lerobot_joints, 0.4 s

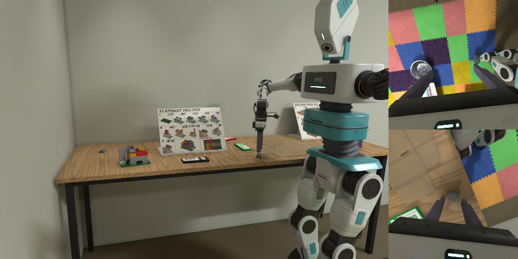R joints 52 81 -83 138 63 -75 -85, 263 -304 836, 0 0 -100, 56 83 0, 52. L joints 53 131 -54 105 114 -89 -18, 185 597 1092, 0 0 -100, 0 -100 0, 128. Torso joints 399. Base. Camera 1020 1074 1257, -25 -95 -20, -97 25 1
{"right_j1.pos": 52.2, "right_j2.pos": 80.8, "right_j3.pos": -82.8, "right_j4.pos": 137.9, "right_j5.pos": 63.1, "right_j6.pos": -74.9, "right_j7.pos": -85.5, "right_grip.pos": 40, "left_j1.pos": 53.1, "left_j2.pos": 130.6, "left_j3.pos": -54.4, "left_j4.pos": 105.5, "left_j5.pos": 113.8, "left_j6.pos": -89.2, "left_j7.pos": -17.9, "left_grip.pos": 100, "t1.pos": 398.8, "forward.pos": 0.0, "left.pos": 0.0, "turn_left.pos": 0.0}

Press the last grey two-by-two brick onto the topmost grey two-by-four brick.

{"right_j1.pos": 51.1, "right_j2.pos": 81.2, "right_j3.pos": -83.6, "right_j4.pos": 137.7, "right_j5.pos": 61.6, "right_j6.pos": -73.7, "right_j7.pos": -85.5, "right_grip.pos": 40, "left_j1.pos": 53.0, "left_j2.pos": 130.7, "left_j3.pos": -54.4, "left_j4.pos": 105.5, "left_j5.pos": 113.7, "left_j6.pos": -89.2, "left_j7.pos": -17.9, "left_grip.pos": 100, "t1.pos": 398.8, "forward.pos": 0.2, "left.pos": 0.0, "turn_left.pos": 0.0}
